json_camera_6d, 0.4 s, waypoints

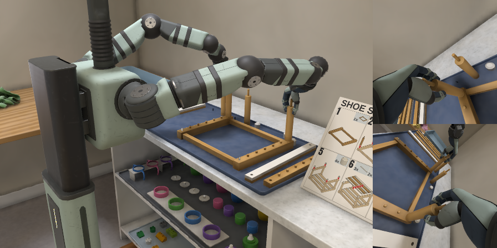R 374 -49 1364, 2 93 37, -35 -34 87, 24, tips 12 22 104, 20 58 105, 5 60 105, -8 34 55. L 178 -143 1605, 2 92 38, -48 34 -81, 25, tips 13 -23 104, 20 -60 106, 5 -61 105, -8 -33 55. Base. Camera 634, -2 -93 -38
{"right": {"position": [0.374, -0.049, 1.364], "rotation": [-0.937, 0.146, -0.317, -0.349, -0.340, 0.873], "gripper": 0.024, "thumb": [0.012, 0.022, 0.104], "index": [0.020, 0.058, 0.105], "middle": [0.005, 0.060, 0.105], "ring": [-0.008, 0.034, 0.055]}, "left": {"position": [0.178, -0.143, 1.605], "rotation": [0.876, 0.167, -0.452, -0.481, 0.345, -0.806], "gripper": 0.025, "thumb": [0.013, -0.023, 0.104], "index": [0.020, -0.060, 0.106], "middle": [0.005, -0.061, 0.105], "ring": [-0.008, -0.033, 0.055]}, "base": [0.000, 0.000, 0.000]}

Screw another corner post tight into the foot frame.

{"right": {"position": [0.373, -0.049, 1.366], "rotation": [-1.000, 0.015, -0.003, -0.009, -0.371, 0.928], "gripper": 0.006, "thumb": [0.013, 0.033, 0.102], "index": [0.019, 0.052, 0.104], "middle": [0.005, 0.055, 0.103], "ring": [-0.008, 0.034, 0.052]}, "left": {"position": [0.178, -0.145, 1.607], "rotation": [0.686, 0.267, -0.677, -0.728, 0.276, -0.628], "gripper": 0.006, "thumb": [0.014, -0.031, 0.102], "index": [0.020, -0.053, 0.105], "middle": [0.005, -0.056, 0.104], "ring": [-0.008, -0.033, 0.053]}, "base": [0.000, 0.000, 0.000]}
